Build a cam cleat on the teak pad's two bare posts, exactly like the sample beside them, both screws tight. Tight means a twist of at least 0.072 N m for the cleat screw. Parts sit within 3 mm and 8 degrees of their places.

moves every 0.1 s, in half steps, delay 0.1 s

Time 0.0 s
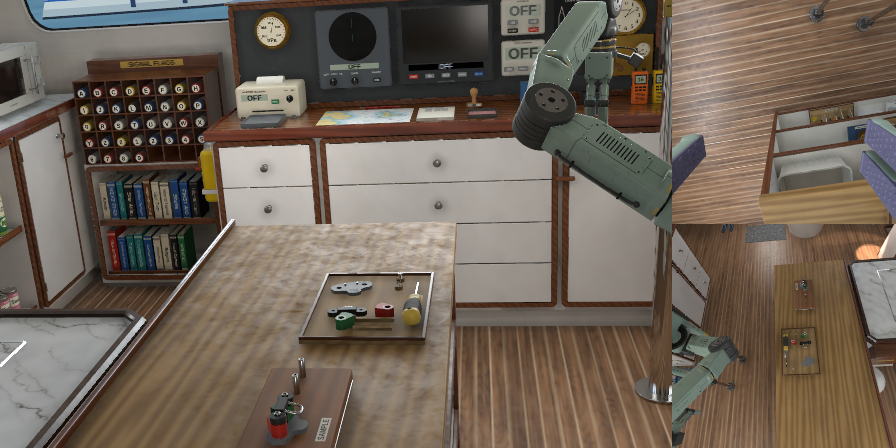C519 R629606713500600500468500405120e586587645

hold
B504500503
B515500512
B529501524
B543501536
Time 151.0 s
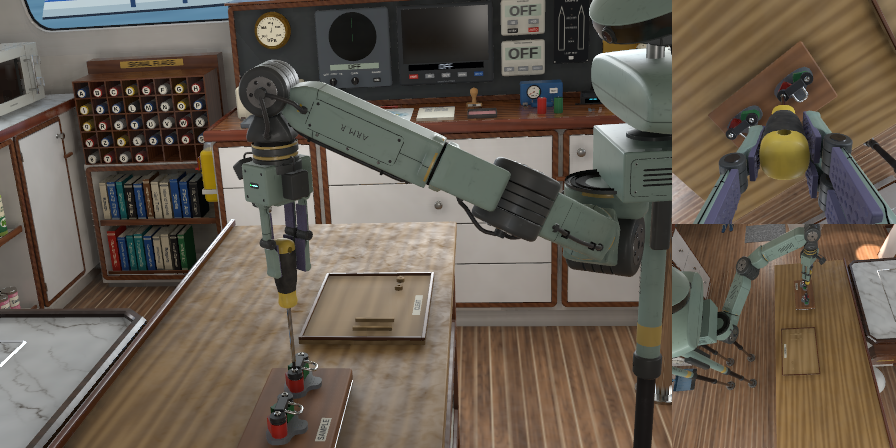C519 R473611545499600499573501568031e553591536

R501504498501570498500
R500504500500530497500e502498501
hold
hold
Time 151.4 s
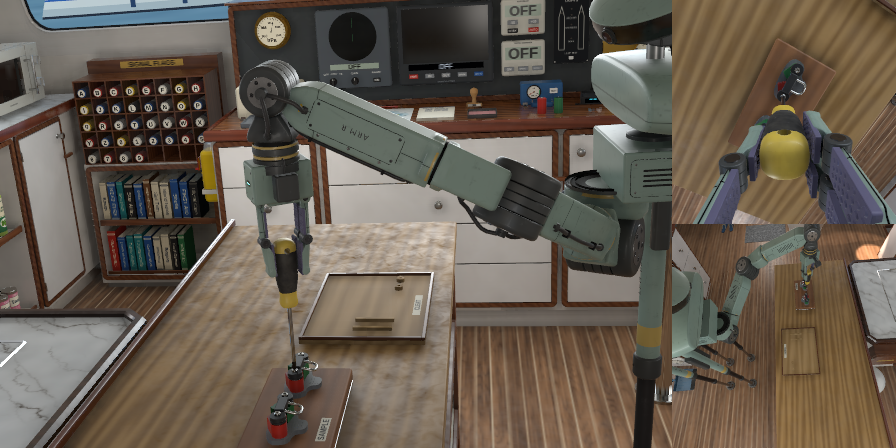C519 R474611545499600500594501533031e554591536

R501504498501548498500
R500504497501590498500e500502500
R501504498501574498500
R500504500
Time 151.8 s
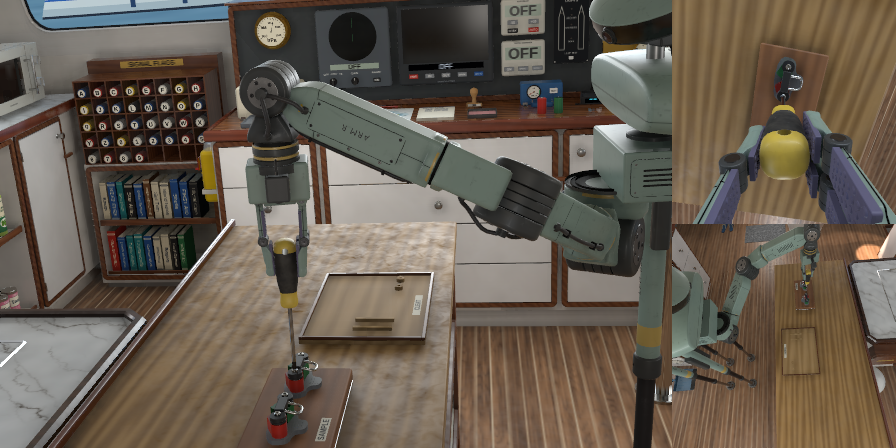C519 R474611545499600500600501496031e554591536

R500504500500506497500
hold
hold
R501504498501550498500
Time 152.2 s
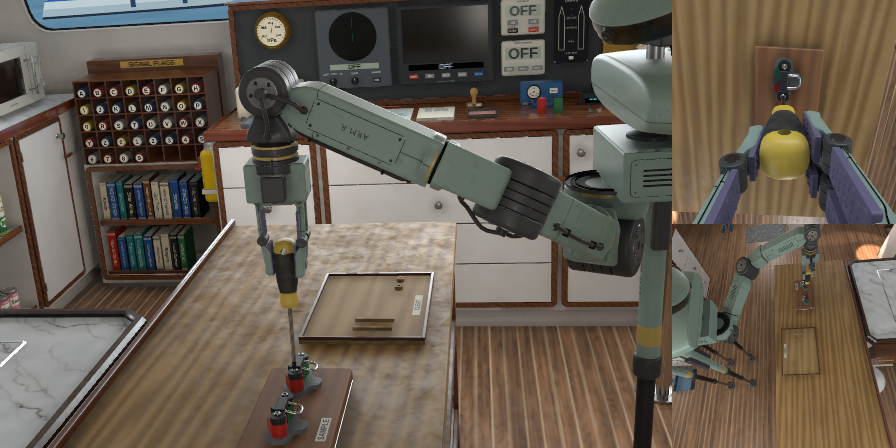C519 R473611545500600500600500491031e554590537

R501504498501590498500e500500500
R500504500500574497500
R500504500500532497500
hold
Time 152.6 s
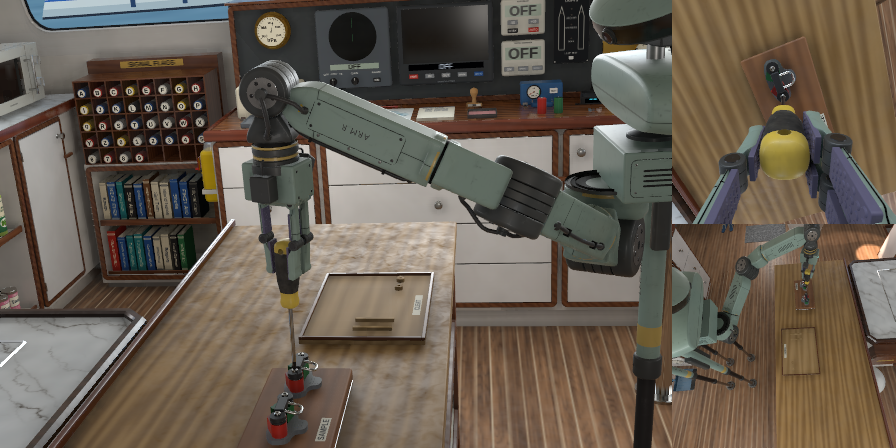C519 R473611545500600500587500451031e554590537

hold
R500504500498526499500
R500504500498546499500
R500504497500536497500
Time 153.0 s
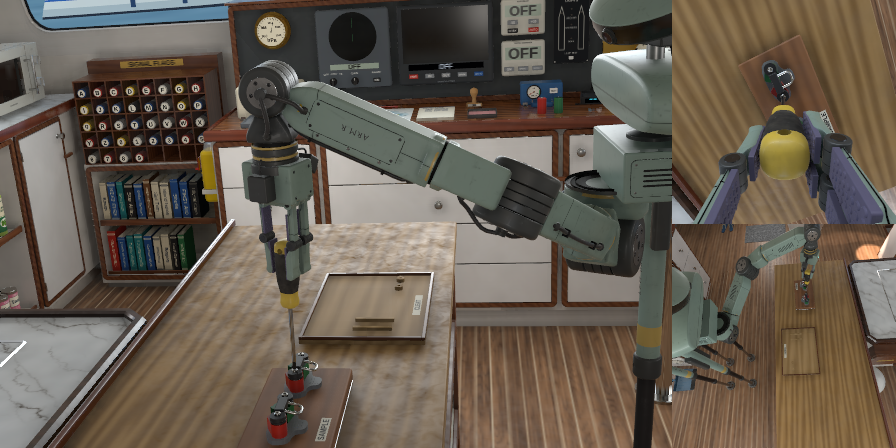C519 R473611545500600500581500441031e554591537

R500504497501516498500
hold
R500504500498504499500
R502502501e503492502
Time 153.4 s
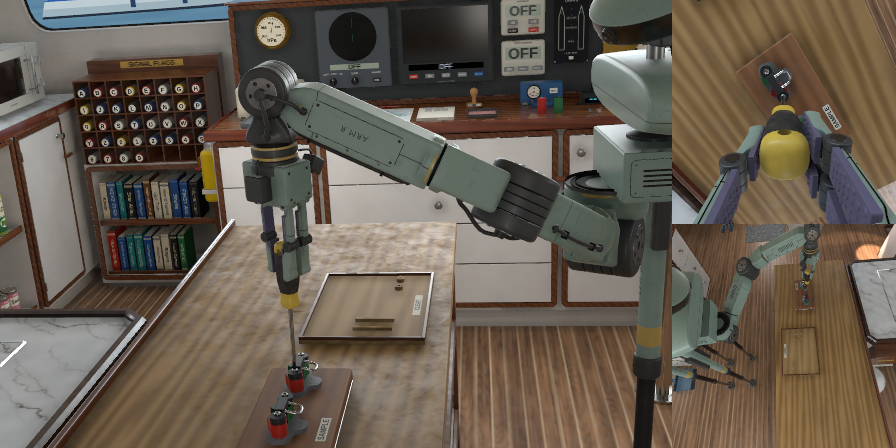C519 R473611544500600500575501434031e553591537

R504488505e506480509
R508476516e508472513
R525474548501508498500
R544478583503514500500
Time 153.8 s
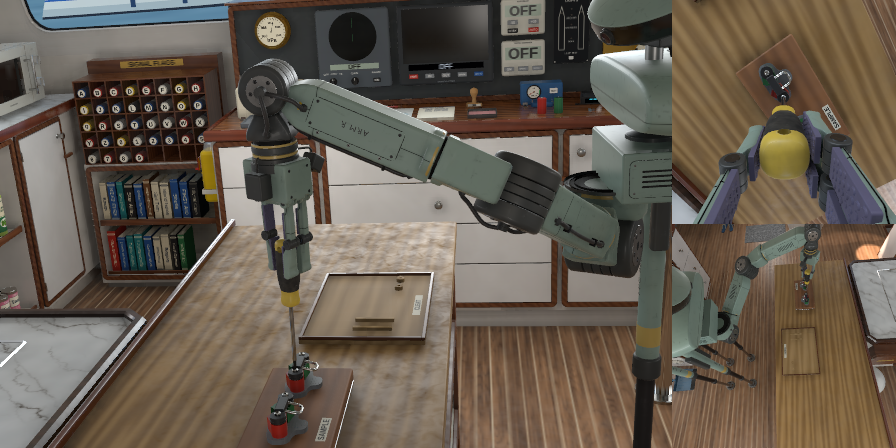C519 R474609547500600500574500433031e555589537

R552502599503526500500
R552510599504540498500
R551512596506556499500
R547510588506568499500
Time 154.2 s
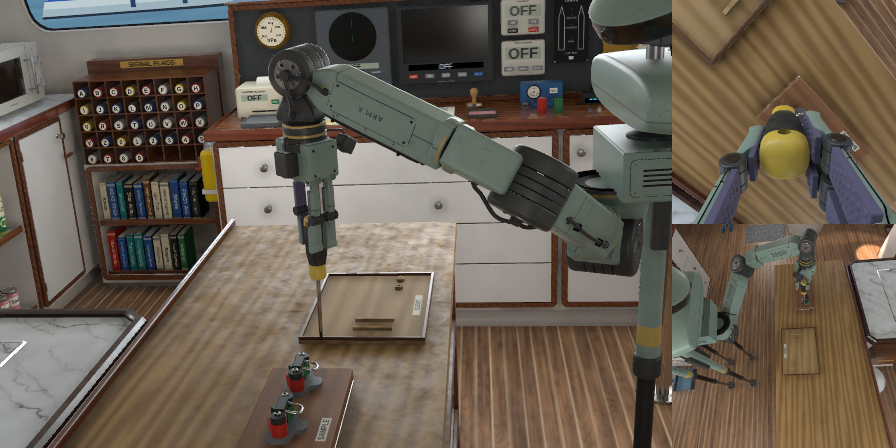C519 R484609567500600501557501418031e559587535

R542510582506572499500
R538510577507572500500e485522497
R538510574507572500500e480522500
R537510571507572500500e476526502
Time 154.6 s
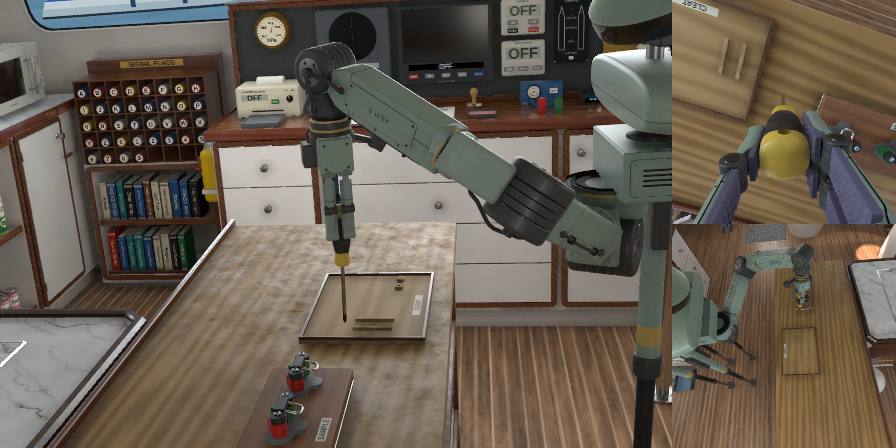C519 R493611584500600504510504401031e557591534

R538510574508574503500e471526506
R537510571508570503500
R537508571508570503500
R538510574506570505500
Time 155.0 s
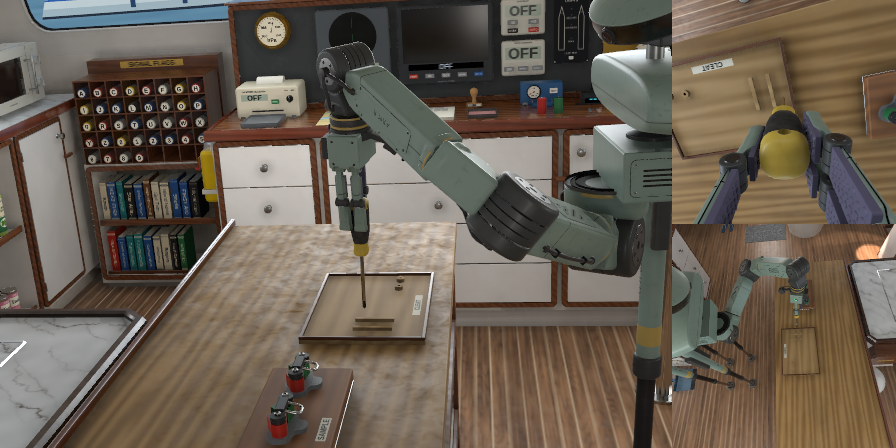C519 R501613599501600508458508409031e552596535

R536510573506570505500
R539510572506570505500
R537508571505570506500e459522530
R538510574507570507500e453526538
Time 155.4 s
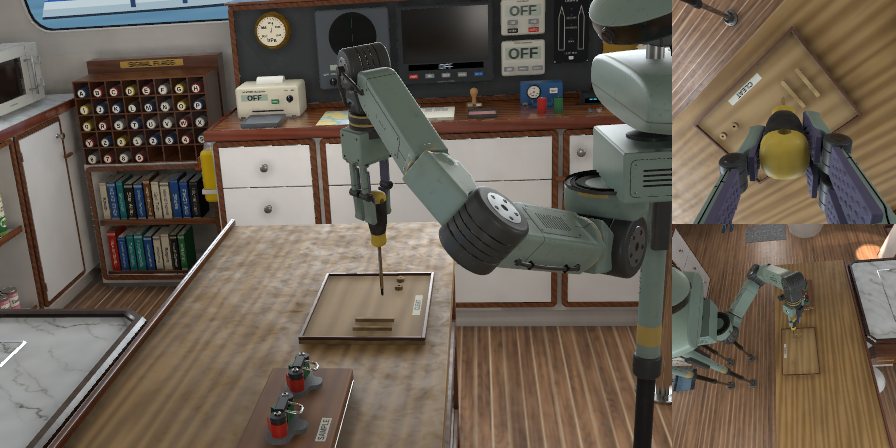C519 R509615615502599512419508442031e543602539

R533508563507556507500e452534539
R520506537505530504500e468526527
hold
hold
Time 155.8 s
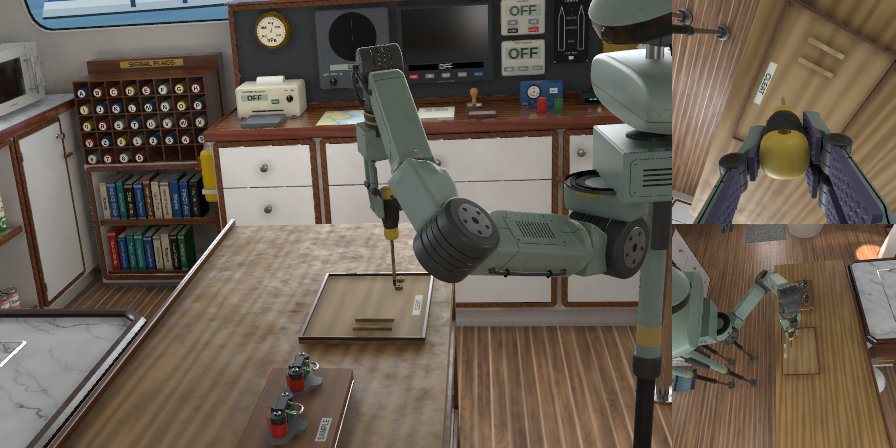C519 R514616625502599514404506472031e534608546

hold
hold
R508502513500464493500e529456487
R515502523501426488500e546432481
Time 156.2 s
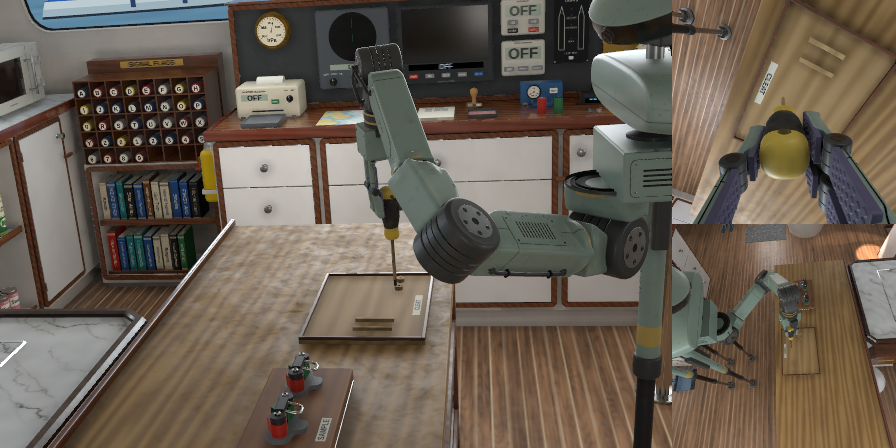C519 R514616625502599515405507469031e534608546

R515502521501402486500e548436481
R511502513503394482500e537458483
R509504509504392481500e537464483
R508502506504394481500e543460484
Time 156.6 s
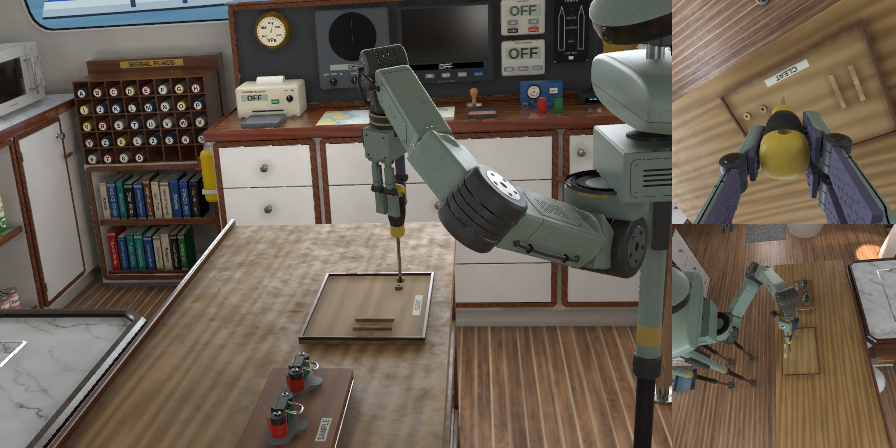C519 R517617629503598517449516416031e543596543

R508502503502392480500e535470489
R508500503502392477500e513496492
R508502506503394475500e499510494
R507502507502394474500e496512495
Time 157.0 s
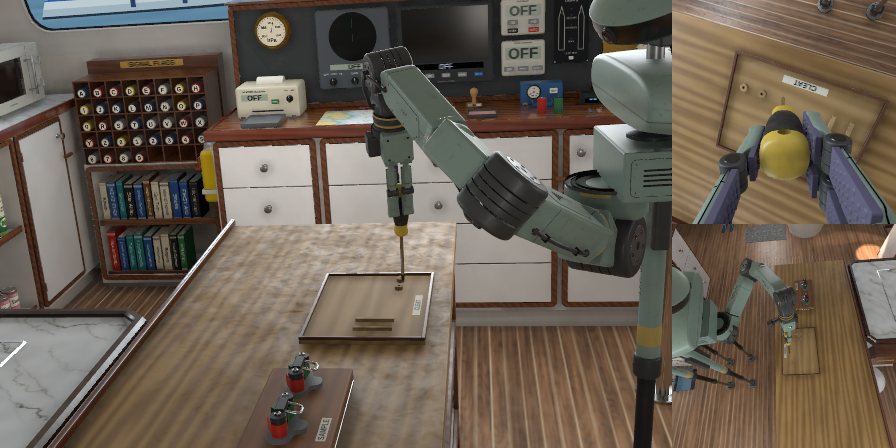C519 R518617630503598522525520405031e549591540

R507502507502396474500e501506496
R507502507500392473500e498510496
R505502506500394473500e501506496
R505502506501396471500e498510496
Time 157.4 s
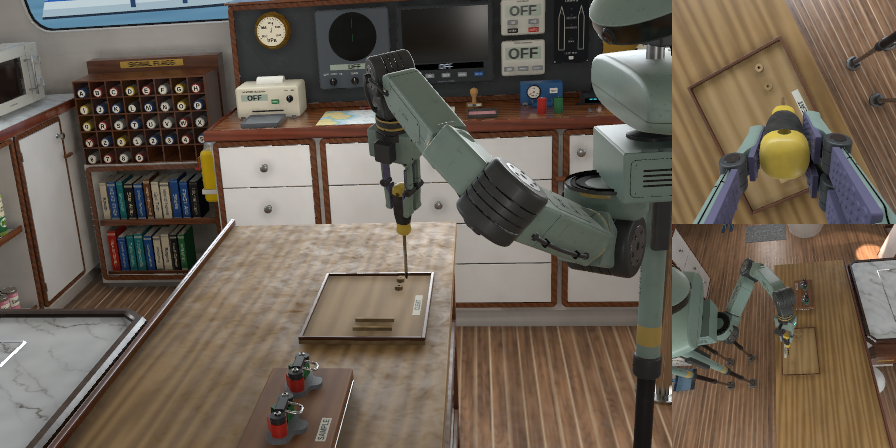C519 R520618632504597525586509451031e549592539

R507502507499396470500e499508494
R507502507501394468500e498510496
R504502508501396468500e501506496
R504502508501398468500e496512495
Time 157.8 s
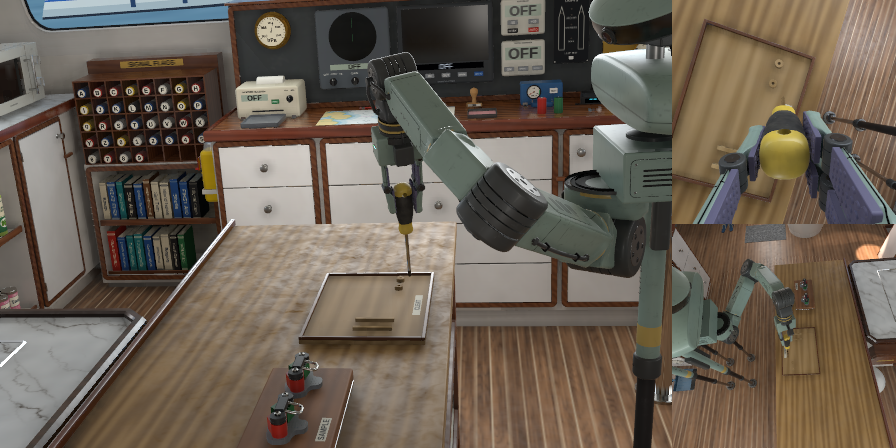C519 R521619634504596529597488523031e549594538

R505504506500396466500e500508497
R504504508499396464500e504502495
R503504507500396463500e502504497
R503502507500396463500e502504497
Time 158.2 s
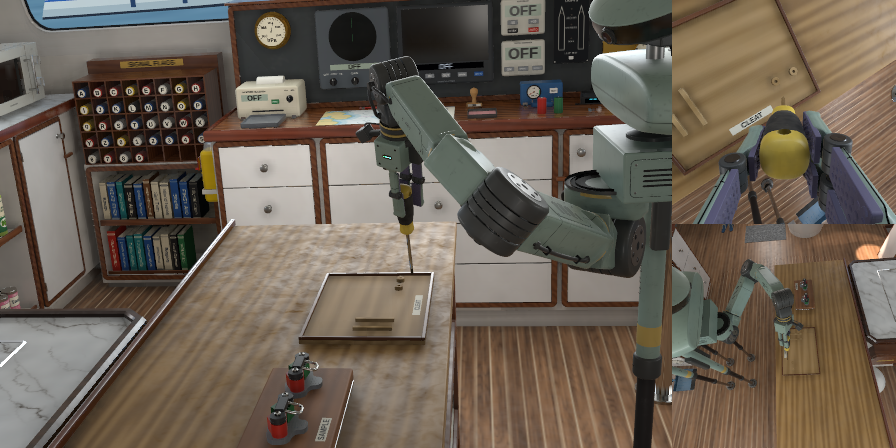C519 R522619635505594533549469581031e549595537

R504502505498398462500e506502495
R504502505498398462500e502504497
R504504505498398459500e501506496
R503504507499400460500e499510494
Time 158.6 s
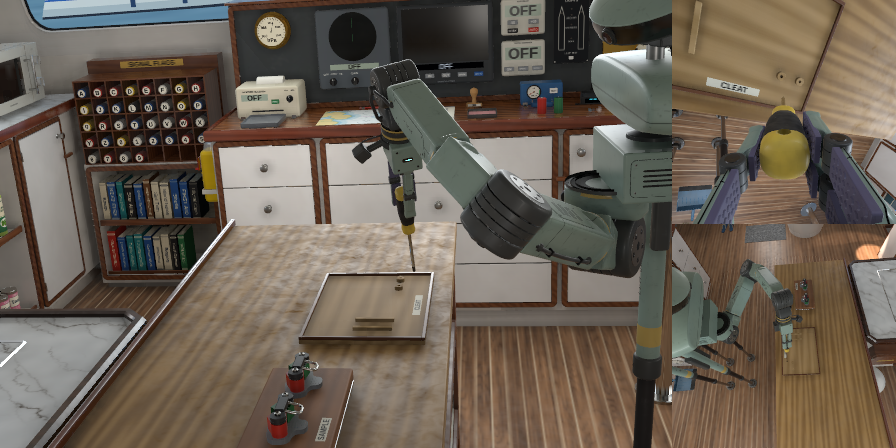C519 R523620636505593536473466590031e550596536

R504504508498400459500e501506496
R506508509497398456500e512494494
R509518511497402456500e529474491
R509526514499410460500e539464491
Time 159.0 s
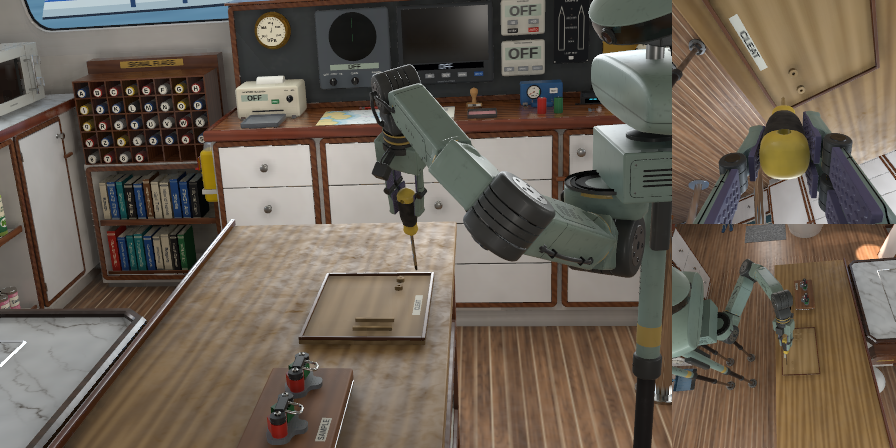C519 R523622638506592540413486547031e551596535

R507534510500444476500
R502536504500478490500
R500530500
R501516498
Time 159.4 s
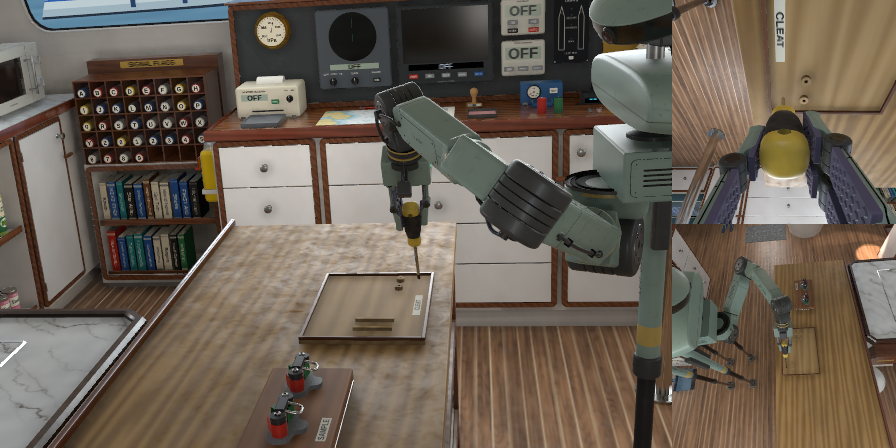C519 R525629640507591542401500515031e556592534

R502508494
R503508490497500500500
R500512483492500501500
R499516474487502501500
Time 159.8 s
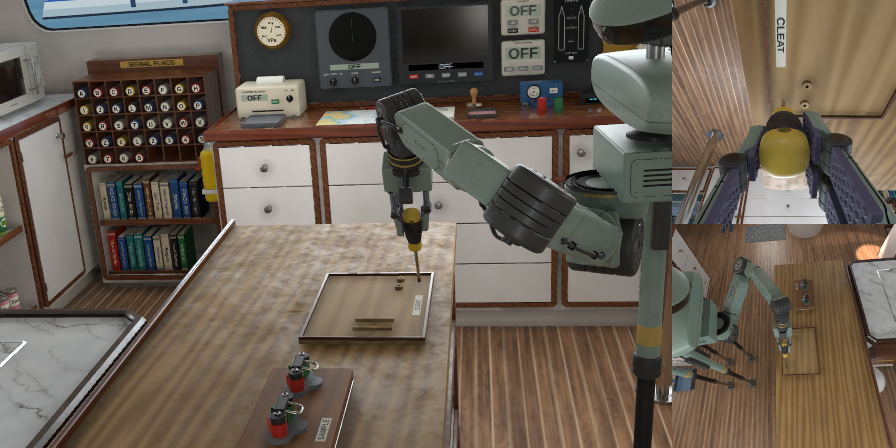C519 R525631639506591542401500514031e557593532

R495522466486502502500
R494528464484500501500
R494532464483500503500e507496497
R495534466483500503500e495512496
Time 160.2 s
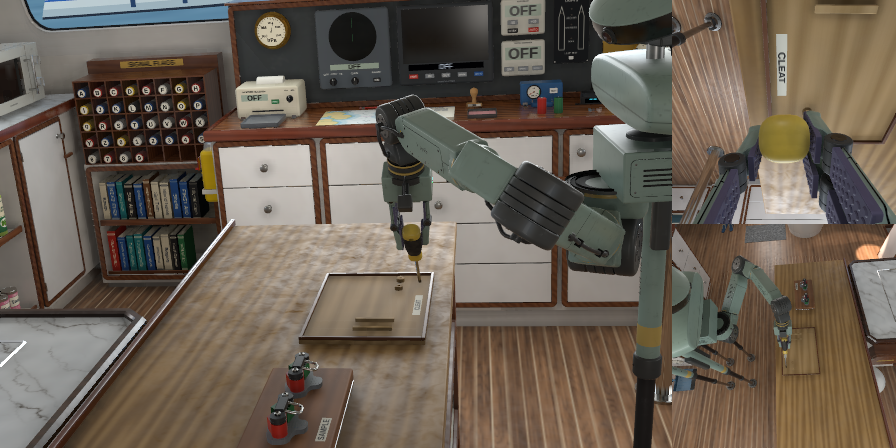C519 R524636632505594533401500515032e560592532

R495536466483500503500e488524496
R495540469483500503500e490518497
R495540472483500503500
R496540475483500503500
